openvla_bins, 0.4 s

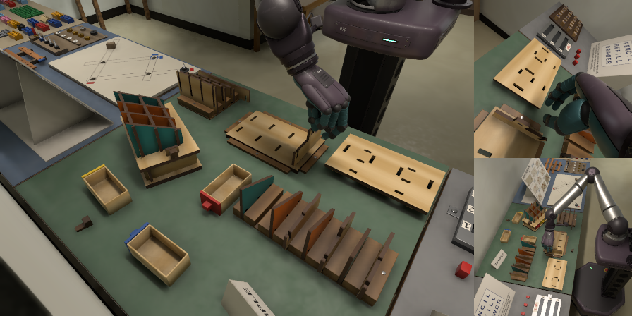R 177 -62 620, 2 72 69, 79 41 -45, 13, tips 15 33 124, 23 60 125, 6 61 126, -10 40 66, -21 39 59. Base. Camera 1277, -2 -72 -69

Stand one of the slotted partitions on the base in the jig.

146 184 63 128 129 129 34 128 128 128 128 128 128 128 128 128 128 128 128 128 128 128 128 128 128
